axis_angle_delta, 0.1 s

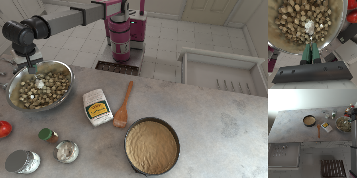R 913 -142 342, 11 -25 -96, 78 -57 24, 6. Camera 1256 386 857, -54 -8 -84, -19 98 2

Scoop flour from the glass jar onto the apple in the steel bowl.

position: 0.7 0.7 -0.2; rotation: -0.71 0.58 0.40 16.3; gripper: 0.0
